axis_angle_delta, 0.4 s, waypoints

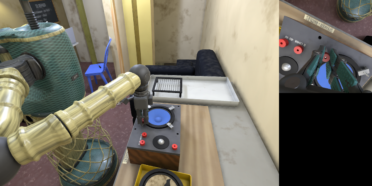R 663 -150 1036, 0 -1 -100, -24 97 -1, 15. Base. Camera 854 -664 1551, -30 78 -56, 95 31 -8

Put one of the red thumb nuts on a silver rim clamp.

position: 0.0 0.0 0.0; rotation: 0.00 0.00 -1.00 47.1; gripper: 0.0
base: 0.0 0.0 0.0
